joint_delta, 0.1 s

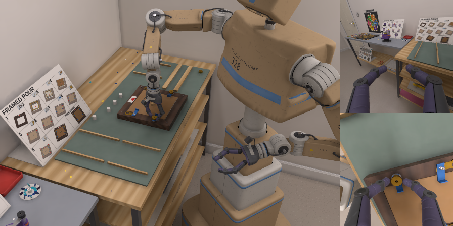R joints 90 42 -124 102 -56 -7 -144, 348 -322 865, 0 0 -100, 38 -92 0, 28, tips 0 -23 146, 0 22 146. L joints -22 41 -50 130 38 -16 98, 331 180 969, 90 -33 -27, -35 -94 0, 42, tips 0 30 146, 0 -29 147. Torso joints 588. Base. Camera 968 905 1937, -40 -69 -61, -87 50 1

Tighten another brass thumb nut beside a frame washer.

R507500494504503502485500t500501500i500499500 L499501502509500493496501t500500500i500499500 T496 B500500500
